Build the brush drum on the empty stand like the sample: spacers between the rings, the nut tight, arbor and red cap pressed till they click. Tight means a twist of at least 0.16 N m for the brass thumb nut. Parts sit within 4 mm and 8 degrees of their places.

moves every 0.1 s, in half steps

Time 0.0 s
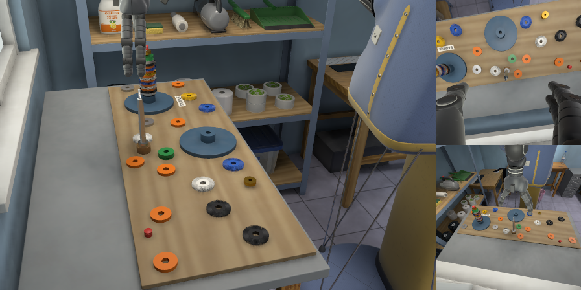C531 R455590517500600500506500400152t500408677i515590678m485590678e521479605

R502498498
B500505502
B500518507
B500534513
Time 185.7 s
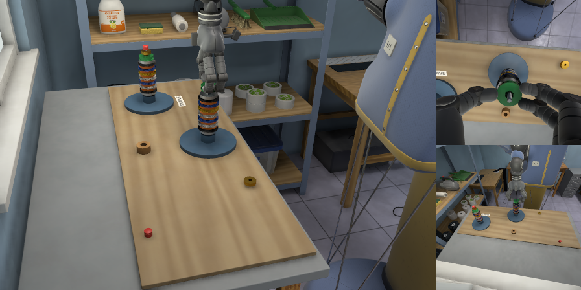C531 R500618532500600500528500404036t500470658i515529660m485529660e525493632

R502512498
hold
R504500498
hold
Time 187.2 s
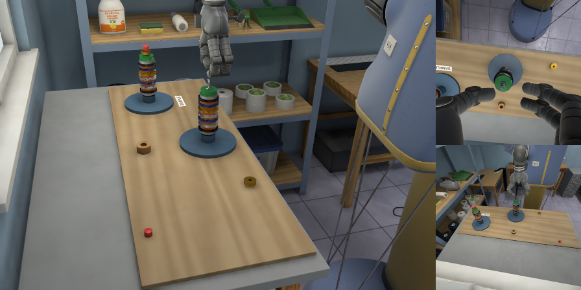C531 R503603527500600499535500406045t500466659i515533660m485533660e529485629

R547500409502460500500
R547508411500460500500
R546516417500462500500e474496429
R546524423500460500500e474500427
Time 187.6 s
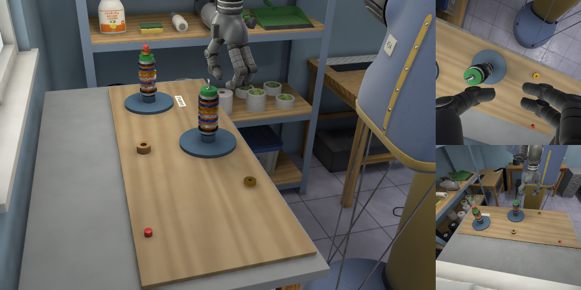C531 R513605509500600500560500420045t500465659i515534660m485534660e524481612

R540536430500460500500e470508430
R536548434498460498500e466520436
R531560440498460500500
R529570448498460500500
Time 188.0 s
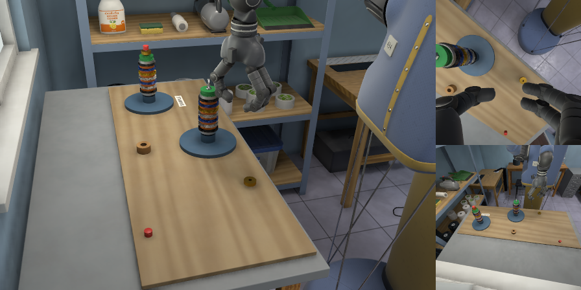C531 R520615496500600500581500441045t500465659i515534660m485534660e518484596

R526578455498462500500
R524586457500462500500e458548436
R524590457500460500500e462550430
R522588459498462500500e464556436
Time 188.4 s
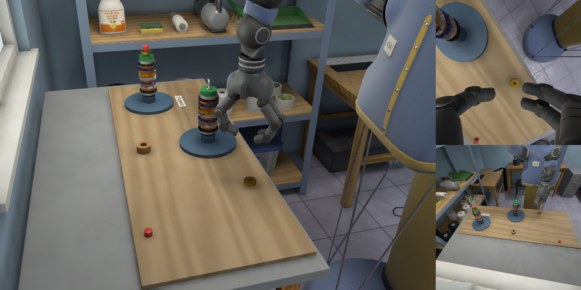C531 R525633487500600501594500466045t500465659i515534660m485534660e510493580

R520592465498466500500e465560442
R517588473498474502500
R511574483498484502500
R506554492
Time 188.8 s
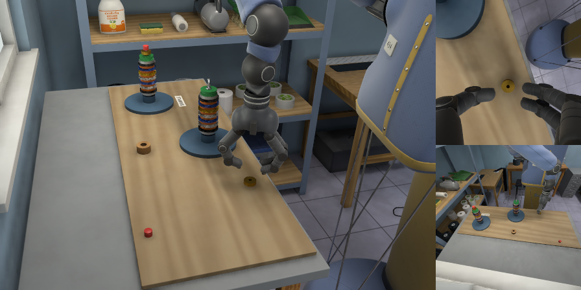C531 R528651481500600500599500485045t500465659i515534660m485534660e504505569

R502528498
R502510500500500500500
hold
R502498498
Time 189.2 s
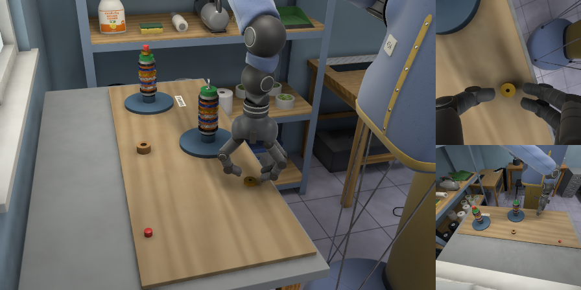C531 R528655481500600500599500486045t500465659i515534660m485534660e502508568

hold
hold
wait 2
R500514498t500503500i500495500m500495500
R500528498
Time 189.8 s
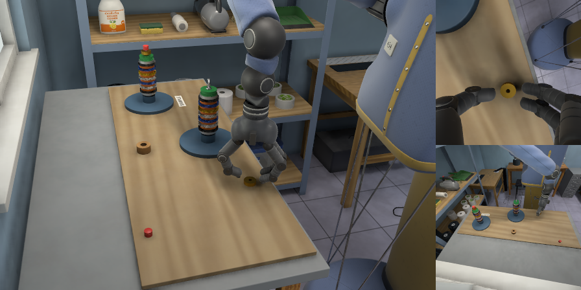C531 R528657481500600500599500486042t500467659i515531660m485531660e502509567

R500528498t500506500i500495500m500495500e494520492
R500516500t500505500i500495500m500495500
R502506500t500504500i500495500m500495500
Rt500503500i500495500m500495500
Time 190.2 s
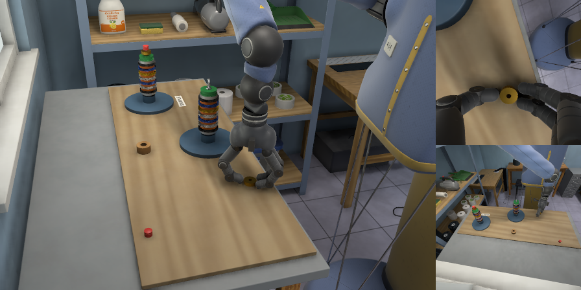C531 R528661481500600500599500486031t500472659i515525660m485525660e501512566

Rt500503500i500495500m500495500
Rt500503500i500495500m500495500
Rt500503500i500495500m500495500
Rt500498500i500495500m500500499
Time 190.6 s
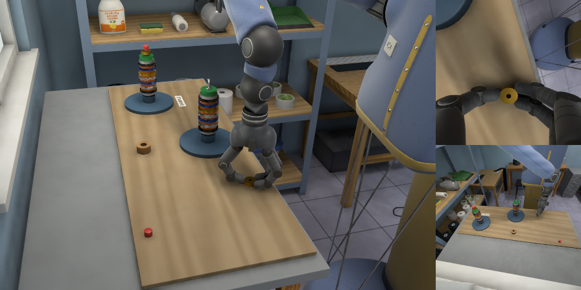C531 R528661481500600500599500486024t500474659i515520660m485521661e501512566

Ri500495500
R502498498t500501499i500500499m500498499
Rt500506498i500499499m500495499
Rt500509497i500497498m500493498
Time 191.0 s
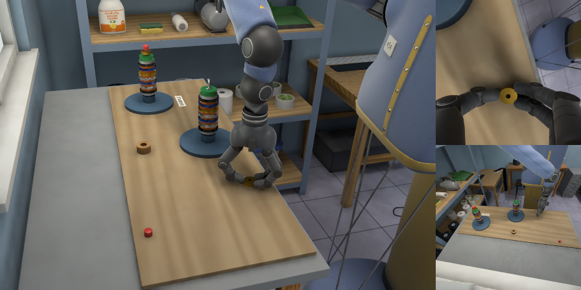C531 R528661481500600500599500486023t500474659i515518660m485521660e501512566

Rt500507497m500495498
R502500498m500494497
Ri500496498
hold
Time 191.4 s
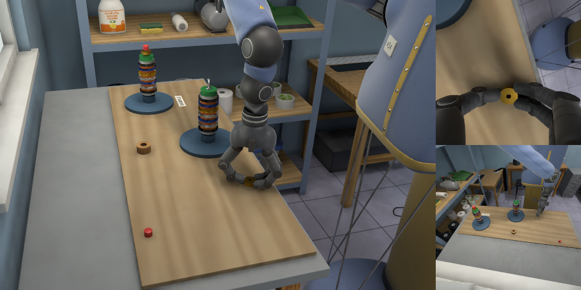C531 R528661481500600500599500486021t500475658i515518659m485521660e501512566

Rm500494498
hold
R502494498
R502486498
R502472502500498500500
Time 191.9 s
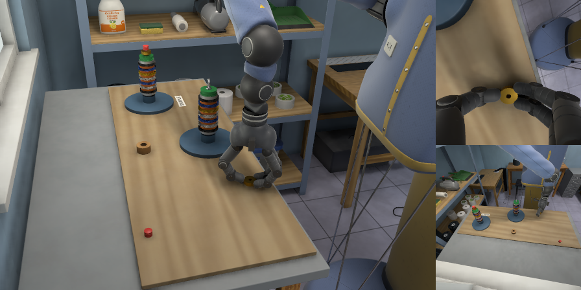C531 R528660481500600500599500486021t500475658i515518659m485521660e501511566

R500454506500494500500
R493436518500486500500
R484420535500474500500t500507497i500495498m500493497e529436559
R477410547502464500500t500508497m500492496
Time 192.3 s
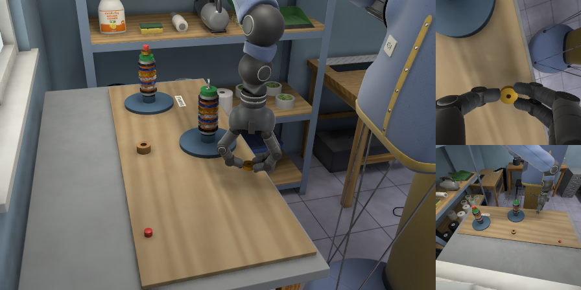C531 R526648485500600499600500496021t500475658i515518659m485521660e505502574

R475406551502458500500i500494498m500491496
R477408549500458500500t500509497i500493498m500490496
R475408551500460500500e550438579
R475410551502460500500t500509496e554438573
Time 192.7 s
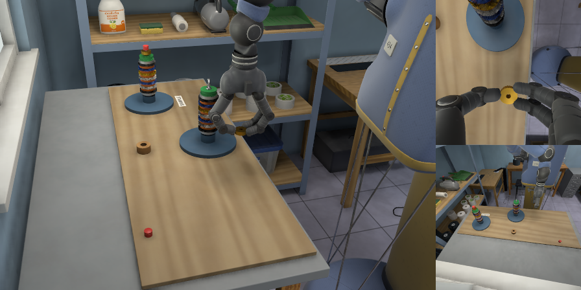C531 R520629496500600499597500526021t500475659i515517660m485520660e514487591

R475412551502460500500e554446569
R473420554502460500500e550456571
R469428560502460502500e548464572
R468440566502460502500e546474572
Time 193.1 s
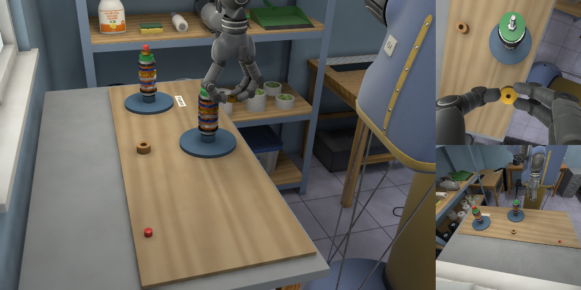C531 R514613508500600499585500552020t500475659i515517660m485520660e525477607

R466450570502460500500e544480570
R462462574502460500500e540488568
R460472576502460500500e536494566
R464486572502464500500e527502557
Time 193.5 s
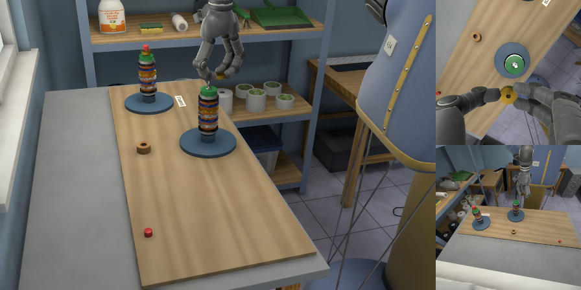C531 R505604523500600499567500575020t500475659i515517660m485520660e534474621

R471500558502472502500e516508543
R482508537502482502500e508510528
R493510514e499508512
R500504500e496506502
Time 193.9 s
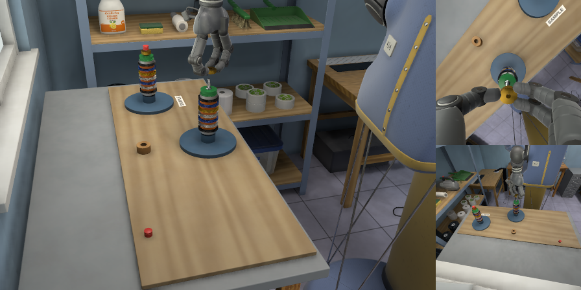C531 R500606532500600500555500583020t500475659i515517660m485520660e536475628

R502500498e496504502
Re498504504
hold
hold
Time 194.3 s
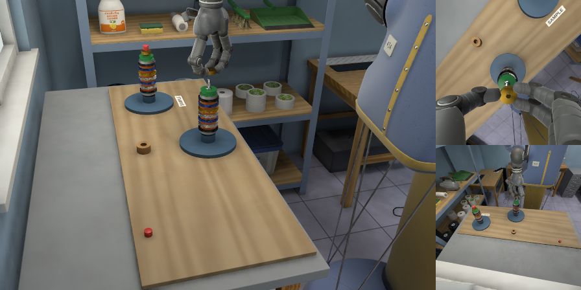C531 R500606533500600500555500583020t500475659i515517660m485520660e536475628

hold
R500506496
R498516496
R498518498
R500514498
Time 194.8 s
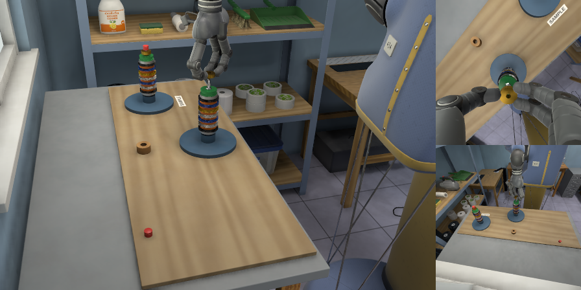C531 R499609532500600500555500583020t500475659i515517660m485520660e534477627

R502514498498500500500
R504518498
R502520498e490510499
R502518498e490508497
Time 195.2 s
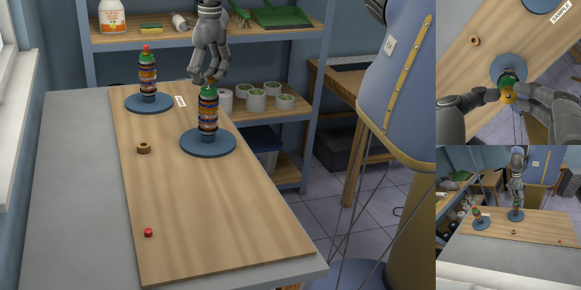C531 R499613532500600500555500583020t500475659i515517660m485520660e532479627

R502510498
hold
hold
R502498498500512500500t500511495i500493496m500490495
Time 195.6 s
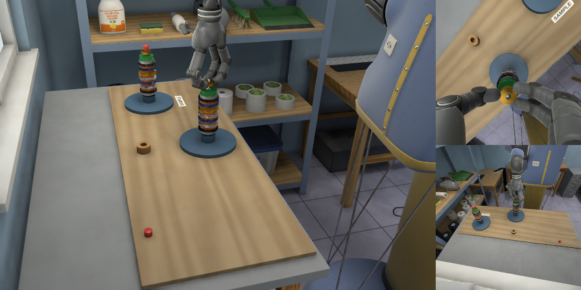C531 R499615532500600499555500583020t500475659i515517660m485520660e532480627

R502498498500526500500t500514494i500491495m500488494
R504498498500548500500i500490495m500487494
R504498500500568500500t500514493e494514508
R504498500500586500500
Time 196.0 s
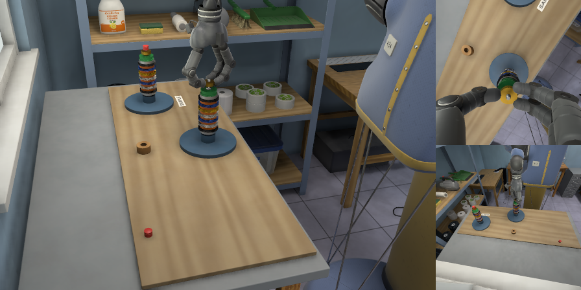C531 R499615532500600499579500562020t500476659i515517659m485520660e531481628

R504498498500596500500e493518510
R504498498500600500500
R506498498500600500500e492518508
R506498498500602500500
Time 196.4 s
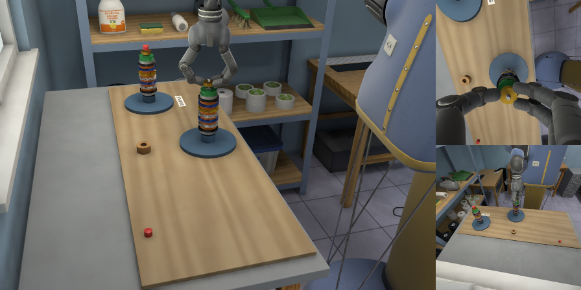C531 R500615532500600500600500496020t500476659i515517659m485520660e530484629

R506498498500602498500e492518508
R504498496500600498500
R504498496500602500500e492518506
R504498496500604500500
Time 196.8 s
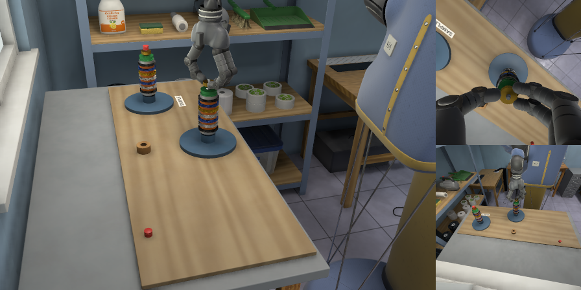C531 R500615532500600500572500430020t500476659i515517659m485519660e528488630

R504498496500602500500e492518508
R504498496500602498500
R504498494500602500500e492516506
R502498494498600500500
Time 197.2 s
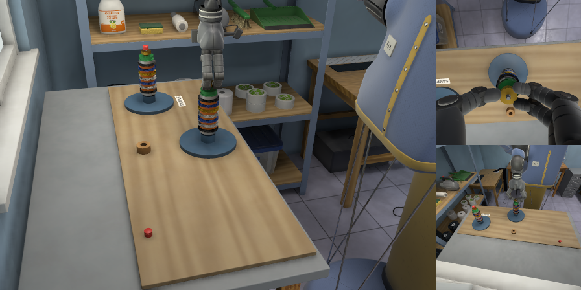C531 R500615532500600500506500400020t500476659i515517659m485519660e526491631

R502498494500602500500e492514506
R502498496500602498500
R500498494500602500500e492514504
R500498496498602500500
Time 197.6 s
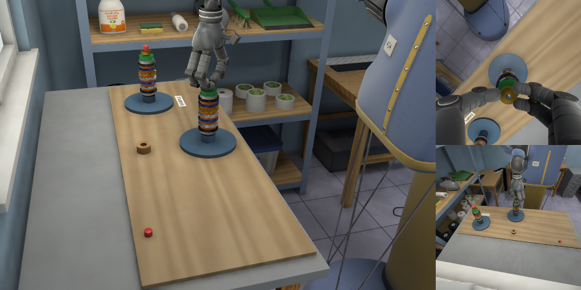C531 R500615532500600500438500422020t500476659i515517659m485519660e525493632

R500498496500592500500e494514506
R500498496500576500500
R500498496500552500500
R500498496500526500500
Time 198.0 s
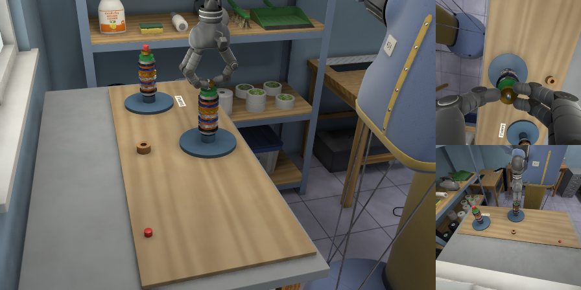C531 R500615531500600500406500466020t500476659i515517659m485519660e524496633

hold
hold
R502498498500496500500t500511495i500493497m500490495
R502498502500494500500t500504498i500497499m500496498
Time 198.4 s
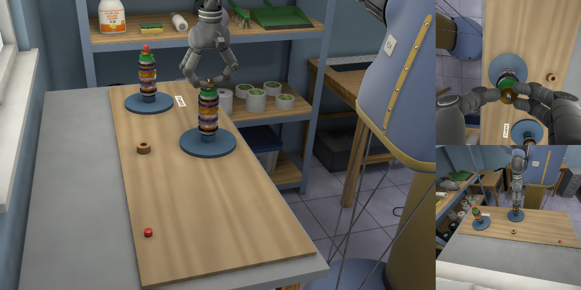C531 R500615531500600500405500468020t500476659i515517660m485519660e524496633

R502498502500488500500t500499500i500501500m500501500
R502498504500480500500t500498500i500502500m500502500e506498508
R502498504500462500500t500497500i500503500m500503500
R502498502500442502500t500496500i500503500m500504500
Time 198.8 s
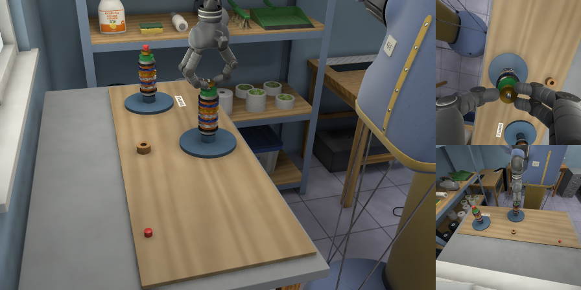C531 R500615532500600500411500454025t500473659i515520660m485521660e525495633

R502498500500420502500t500495499i500508499m500506500e504494502
R502498500500408500500t500499499i500509499
R502498498500402500500e506488498
R500498496500402500500t500501500i500502500
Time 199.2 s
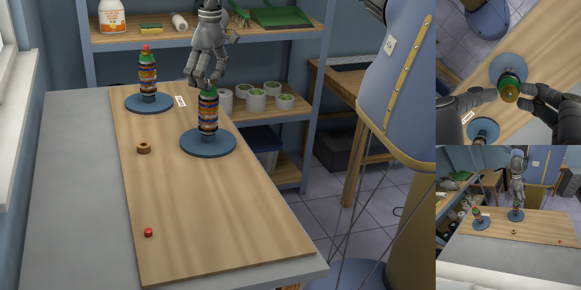C531 R500615532500600499455500411035t500470658i515529659m485527660e526493633

R500496496500402502500i500499501
R500496498500402502500e506490496
R502498498502402502500
R502496496502402502500e504486492
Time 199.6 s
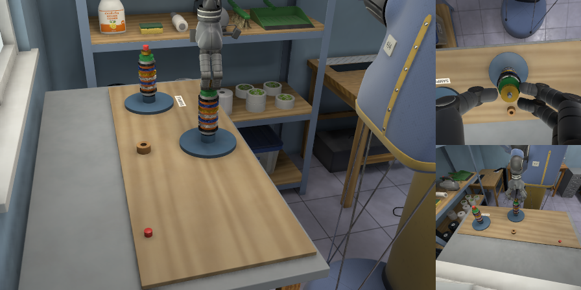C531 R499615532500600500523500403035t500470658i515528660m485527660e527490631

R502498496500402500500
R502496496500402500500t500501500e506488496
R502498498500400502500
R502496496500398502500e508486494
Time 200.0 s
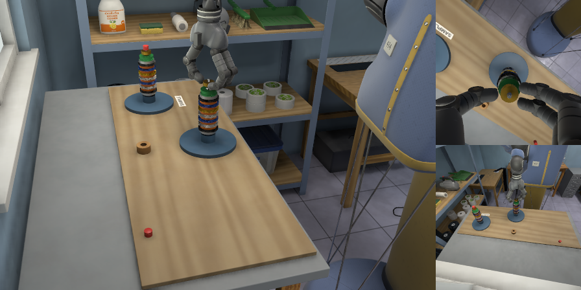C531 R499615532500600500581500442034t500471658i515528660m485527660e528487630

R504498496500398500500
R504498496502398502500e506486492
R504498496500398502500
R504496496500396502500e508484492
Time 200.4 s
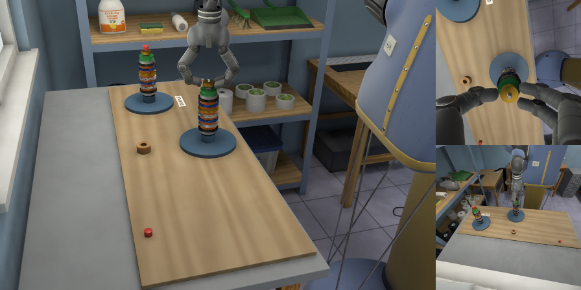C531 R499615531500600500599500511034t500471658i515528660m485527660e529484628

R504496498500396500500
R504498498500398502500e508484492
R504498498500398502500
R504496498500398502500
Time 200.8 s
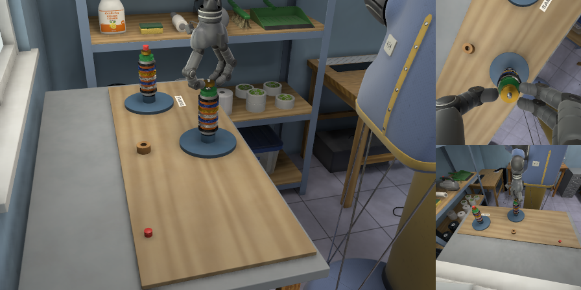C531 R500615531500600499566501575034t500471658i515528660m485527660e531480626

R504498498502398500500e506488492
R504498500502398500500
R504496498500396502500e510484491
R504496500500398502500
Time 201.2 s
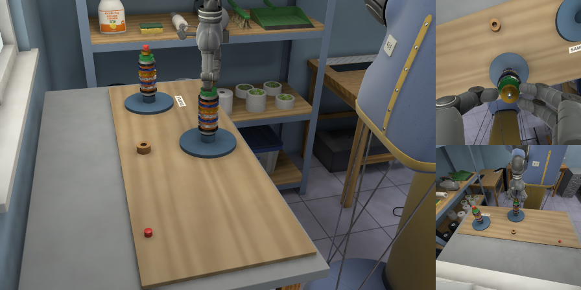C531 R500615531500600500497500600034t500471658i515528660m485527660e533477624

R506498500500398500500e510486493
R506500500500398500500
R502498500500396500500e510486493
R502496500500398502500
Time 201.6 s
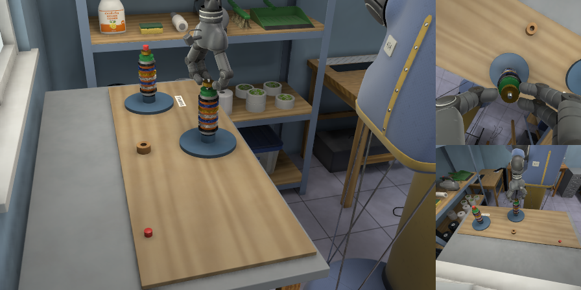C531 R500615532500600500431500572034t500471658i515528660m485527660e535473622

R502496500500400502500
R502498500500416500500e493514512
R502496500500436500500e487522517
R502498500500466500500
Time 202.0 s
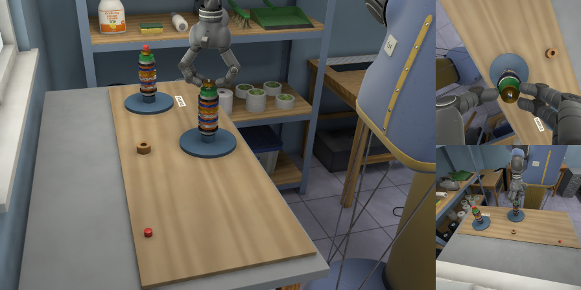C531 R500615532500600499402500520034t500471658i515528660m485527660e535474623

hold
hold
hold
Rt500504500i500496500m500496500
